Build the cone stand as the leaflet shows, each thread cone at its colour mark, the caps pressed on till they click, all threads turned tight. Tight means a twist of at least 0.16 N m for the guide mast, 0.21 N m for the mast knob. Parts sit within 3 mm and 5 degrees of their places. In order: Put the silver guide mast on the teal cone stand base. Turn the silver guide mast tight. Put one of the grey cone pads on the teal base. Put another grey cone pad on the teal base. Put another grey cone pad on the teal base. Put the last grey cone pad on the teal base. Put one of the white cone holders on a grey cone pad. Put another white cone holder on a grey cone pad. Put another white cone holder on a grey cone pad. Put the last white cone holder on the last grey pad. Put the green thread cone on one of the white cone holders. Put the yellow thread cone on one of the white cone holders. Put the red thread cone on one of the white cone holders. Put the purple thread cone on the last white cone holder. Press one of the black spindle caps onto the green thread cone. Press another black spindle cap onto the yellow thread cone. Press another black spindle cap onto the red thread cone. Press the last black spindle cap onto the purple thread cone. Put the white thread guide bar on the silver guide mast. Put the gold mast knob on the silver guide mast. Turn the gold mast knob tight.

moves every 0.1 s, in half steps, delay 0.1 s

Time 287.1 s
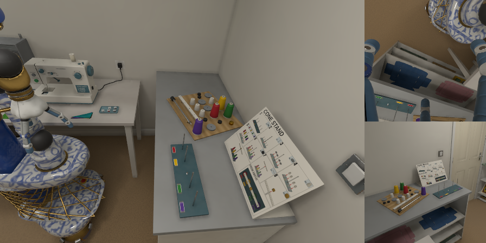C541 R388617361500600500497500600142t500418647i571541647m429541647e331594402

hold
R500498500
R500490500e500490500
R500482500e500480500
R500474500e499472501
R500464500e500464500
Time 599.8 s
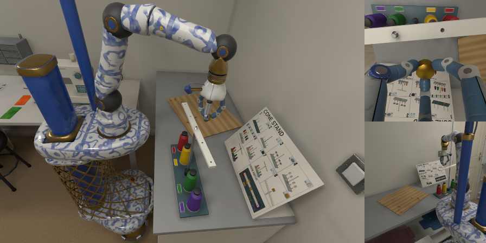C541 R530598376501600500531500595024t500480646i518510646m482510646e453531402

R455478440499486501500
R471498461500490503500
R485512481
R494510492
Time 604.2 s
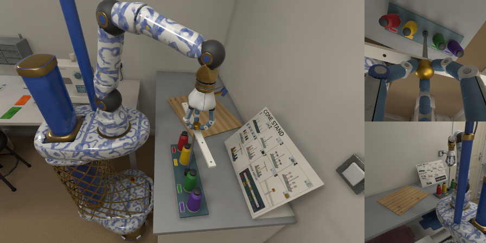C541 R522601367500600500482500402024t500480646i517509646m482509645e451531404

R501498501500606500500i491492495
R501498501500606500500
R501498501500604500500
R501498501500604500500
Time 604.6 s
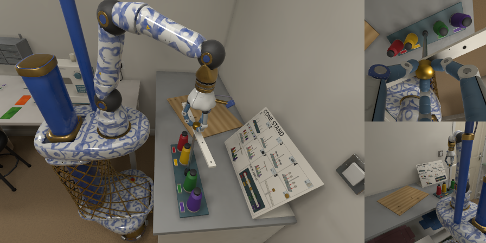C541 R522601367499600500418499443024t500480646i517509646m482509645e451531405

R503498500500606500500
R501498499500606500500
R503498500500598500500
R501498499500562500500
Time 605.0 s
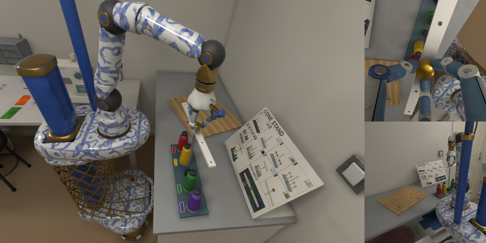C541 R522601367499600500401499516024t500480646i518509646m482510645e451531405

R501498499499522499500
hold
hold
R501500499500496500500t500508497i492494496m507494497
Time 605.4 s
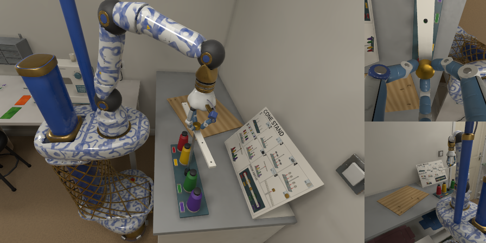C541 R522601367500600500403500526024t500480646i518509646m483510645e451531405

R501498499500488500500t500503499i497498499m502498499
R501498499501450499500t500499500i501500500m499500500
R501500499501410499500t500499500i501500500m499501500
R500500500499392499500t500498500i502500500m499501500
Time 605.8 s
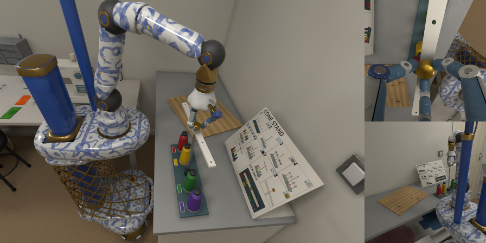C541 R522601367500600500400500491028t500478646i519511646m480510646e451531405

R500500500499388499500t500497500i502500500m499501500
R500498500500388500500t500496500i503501500m497502500
R500500500500388500500
R500500500500390500500i503502500
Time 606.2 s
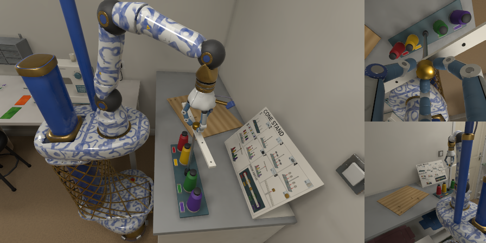C541 R523601367500600500440499420034t500475646i522511646m478512646e451531405

R500498500501390499500t500498500i502502500m499501500
R500500500501388499500i502502500m499501500
R500500500500388500500
R499500499500388500500
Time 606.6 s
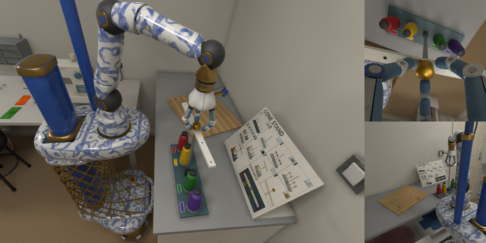C541 R522601367500600500519500402038t500473646i524513646m477513646e450530404

R500500500500390500500i500501500m499501500
R500500500500388500500m499501501
R500500500500390500500
R500500500500390500500
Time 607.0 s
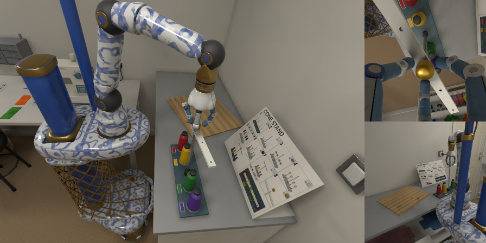C541 R522601367500600500585500447039t500473646i524514646m476514647e450530404

R500500500500388500500
R500498500500388500500
R500498500500388500500
R500500500500390500500
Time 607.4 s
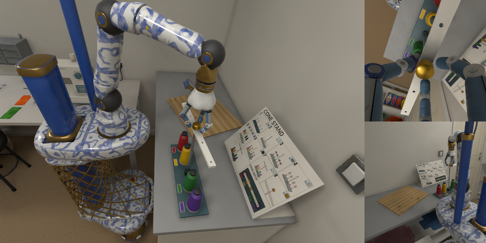C541 R522601367500600500596500528039t500473646i524514646m476514647e450530403

R500500500500390500500
R500500500500388500500
R500500500501388499500
R500500500501388499500
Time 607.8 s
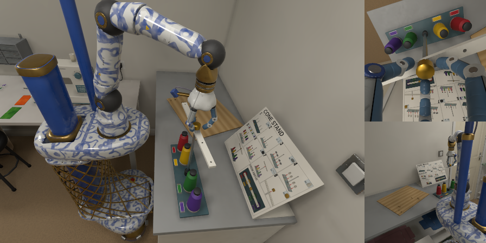C541 R523601367500600500544500590039t500473646i524514646m476514647e450531402

R500500500500390500500
R500500500499390499500
R500498500499390499500
R500498500500388500500
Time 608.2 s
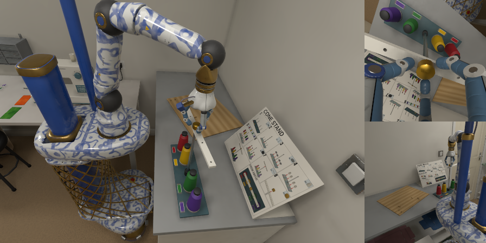C541 R523601367500600500464500593039t500473646i524514646m476514647e449530402

R500500500500396500500
R500502500501434499500
R497502500
hold
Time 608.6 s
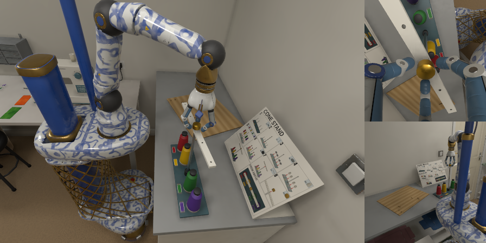C541 R522602367500600500424500564039t500473646i524514646m476514647e449530402

hold
hold
Rt500504501i496497501m506497500
Rt500510501i491495501m510494500
Rt500502499i497498499m504497498
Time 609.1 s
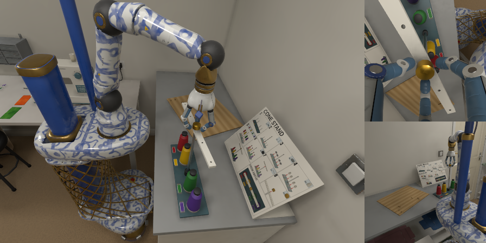C541 R522602367500600500424500565031t500477647i520512647m480512647e449530402

Rt500507497i491495496m510494496
Rt500511495i486492493m513492493
Rt500512496i485492493m515492493
R500498500500524500500
R500498500500568500500
